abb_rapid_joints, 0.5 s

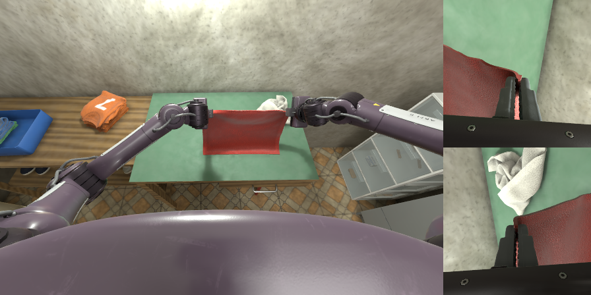R joints 76 65 -99 103 -30 -31 20, 607 -290 219, 68 2 -73, -73 -1 -68, 3. L joints 37 28 -53 99 -33 -69 -1, 602 77 218, 69 2 -73, 73 2 69, 5. Torso joints 825. Base. Head 0 60. Camera 123 -1 759, 50 0 -87, 0 -100 0
T_ROB_R: MoveAbsJ [76.1,64.9,-98.6,102.9,-29.6,-31.4,20.2], vmax, fine, tool0;
T_ROB_R: g_MoveTo 2.6;
T_ROB_L: MoveAbsJ [37.1,28.5,-52.7,98.7,-32.7,-69.5,-1.1], vmax, fine, tool0;
T_ROB_L: g_MoveTo 4.8;
Set_torso [824.7];
Set_base [0.0,0.0,0.0];
Set_head [-0.1,60.1];

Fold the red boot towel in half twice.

T_ROB_R: MoveAbsJ [74.0,61.1,-99.1,98.1,-27.6,-31.3,19.5], vmax, fine, tool0;
T_ROB_R: g_MoveTo 4.0;
T_ROB_L: MoveAbsJ [39.1,28.2,-55.8,93.6,-29.7,-65.5,-2.6], vmax, fine, tool0;
T_ROB_L: g_MoveTo 6.4;
Set_head [0.0,60.0];
